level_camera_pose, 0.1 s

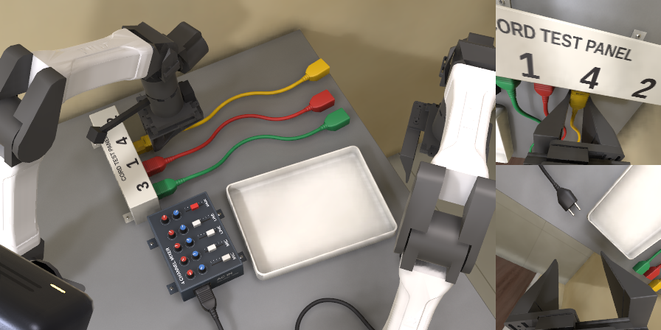R 264 1002 541, -2 100 0, -95 -2 31, 75. L -204 1092 685, 5 100 1, -43 1 90, 25. Camera 1120, -3 87 50, 100 3 0
R566750385498600500405498531075 L449773421505600501457501590025

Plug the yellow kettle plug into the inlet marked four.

L448773421505600501457501590015
